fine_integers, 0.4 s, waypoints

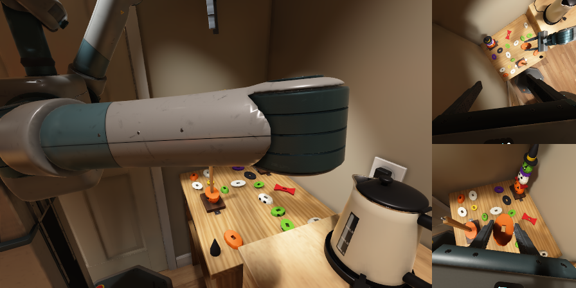R 639 -73 254, 30 47 -83, 85 -53 1, 58. L 612 179 713, 6 -3 -100, -48 -88 0, 128. Base. Camera 253 -659 577, 36 85 -38, 92 -40 -3
63945,-7305,25369,-24158,-13502,-7372,5799,61225,17910,71337,30264,-7711,1065,12800,0,0,0

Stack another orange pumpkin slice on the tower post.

50432,1225,28781,-19682,-18161,-6053,5272,61217,17978,71316,30258,-7712,1049,12800,-15,0,-2
